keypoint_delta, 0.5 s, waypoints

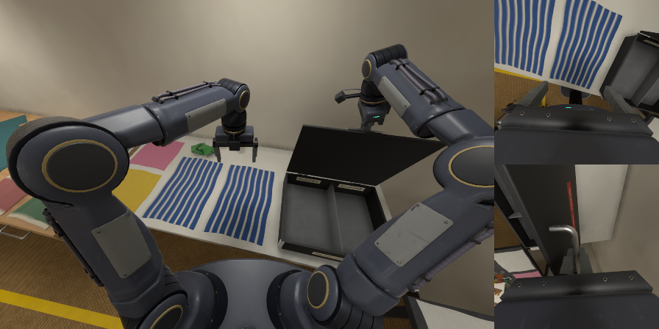R 406 357 461, 30 95 1, 22 -8 97, 10. L -37 416 393, 0 100 0, 100 0 0, 110. Base. Head 0 49. Camera 773, 0 75 66, 100 0 0

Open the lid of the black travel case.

R513503600519494498517495490 L500500500 B500500500 E499500
